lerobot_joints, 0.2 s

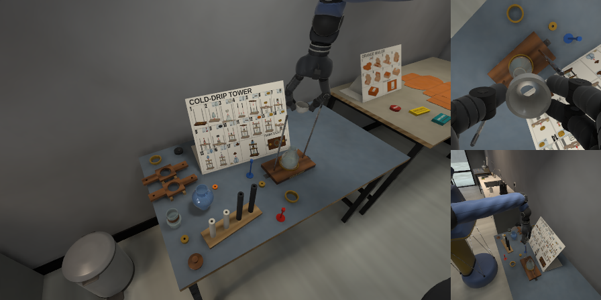R joints 131 50 -128 104 -80 23 75, 734 -414 379, -1 0 -100, 46 89 0, 41, tips 0 -31 176, 15 32 177, -15 33 178. Torso joints 674. Base. Head -10 43. Camera 137 -21 775, 72 -13 -69, -18 -98 0
{"j1.pos": 130.9, "j2.pos": 50.0, "j3.pos": -128.4, "j4.pos": 103.7, "j5.pos": -79.6, "j6.pos": 23.4, "j7.pos": 74.6, "grip.pos": 27, "thumb_x.pos": 0.0, "thumb_y.pos": -31.5, "thumb_z.pos": 176.4, "index_x.pos": 15.2, "index_y.pos": 32.1, "index_z.pos": 177.5, "middle_x.pos": -15.2, "middle_y.pos": 32.7, "middle_z.pos": 177.9, "t1.pos": 674.1, "forward.pos": 0.0, "left.pos": 0.0, "turn_left.pos": 0.0, "pan.pos": -10.2, "tilt.pos": 43.1}

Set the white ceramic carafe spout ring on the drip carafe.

{"j1.pos": 128.3, "j2.pos": 50.2, "j3.pos": -129.5, "j4.pos": 101.0, "j5.pos": -77.7, "j6.pos": 21.3, "j7.pos": 72.3, "grip.pos": 18, "thumb_x.pos": 0.0, "thumb_y.pos": -21.6, "thumb_z.pos": 173.8, "index_x.pos": 15.2, "index_y.pos": 25.2, "index_z.pos": 175.7, "middle_x.pos": -15.2, "middle_y.pos": 24.9, "middle_z.pos": 176.0, "t1.pos": 673.2, "forward.pos": 0.0, "left.pos": 0.1, "turn_left.pos": 0.0, "pan.pos": -10.2, "tilt.pos": 43.1}
